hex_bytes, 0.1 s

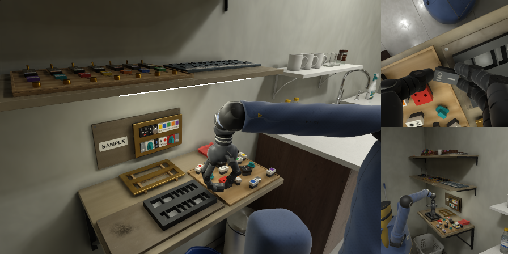R 125 525 723, 0 100 0, -98 0 -18, 36, tips 0 -29 176, 15 26 177, -15 32 178. Base. Camera 602, 1 38 93, 100 -2 0

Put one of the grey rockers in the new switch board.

81D8677F57F58029C2DC48008127FF8008008008007F27FA800800800
